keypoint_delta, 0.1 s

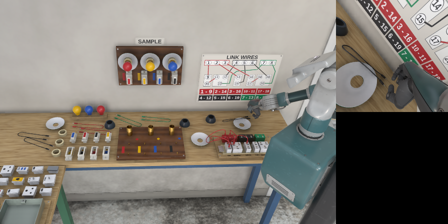R 512 1035 1284, 11 98 15, -30 -11 95, 4, tips 17 33 106, 18 61 108, 6 44 74, -10 40 66, -22 39 59. Base. Camera 1916, 2 63 78, 100 -3 0

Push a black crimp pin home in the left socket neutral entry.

R518514504450502481446501489t500499500i500500500m500500500r500500500l501500500 B500500500
